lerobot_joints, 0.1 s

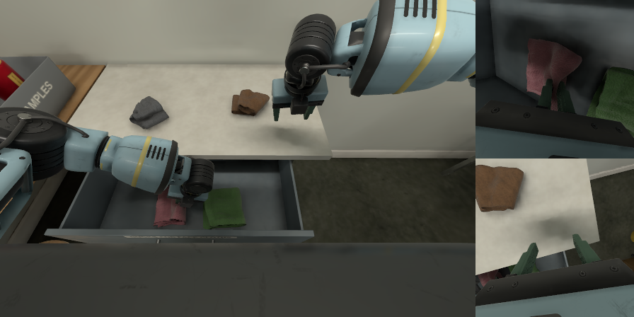R joints 131 30 -104 100 -99 82 -107, 561 -148 894, 25 -13 -96, -4 -99 13, 69. L joints 107 22 -121 103 68 -87 91, 403 193 653, 0 47 -88, 1 -88 -47, 12. Torso joints 363. Base. Head 0 58. Camera 198 0 1249, 53 0 -85, 0 -100 0
{"right_j1.pos": 131.3, "right_j2.pos": 29.7, "right_j3.pos": -104.3, "right_j4.pos": 100.4, "right_j5.pos": -98.5, "right_j6.pos": 82.0, "right_j7.pos": -107.1, "right_grip.pos": 63, "left_j1.pos": 107.2, "left_j2.pos": 21.9, "left_j3.pos": -121.4, "left_j4.pos": 102.7, "left_j5.pos": 67.6, "left_j6.pos": -86.6, "left_j7.pos": 90.9, "left_grip.pos": 11, "t1.pos": 362.8, "forward.pos": 0.0, "left.pos": 0.0, "turn_left.pos": 0.0, "pan.pos": -0.1, "tilt.pos": 58.0}

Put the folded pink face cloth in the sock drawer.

{"right_j1.pos": 131.3, "right_j2.pos": 29.7, "right_j3.pos": -104.3, "right_j4.pos": 100.4, "right_j5.pos": -98.6, "right_j6.pos": 82.0, "right_j7.pos": -107.1, "right_grip.pos": 63, "left_j1.pos": 105.7, "left_j2.pos": 18.9, "left_j3.pos": -121.5, "left_j4.pos": 99.6, "left_j5.pos": 67.9, "left_j6.pos": -88.0, "left_j7.pos": 91.3, "left_grip.pos": 6, "t1.pos": 362.9, "forward.pos": 0.0, "left.pos": 0.0, "turn_left.pos": 0.0, "pan.pos": -0.1, "tilt.pos": 57.9}
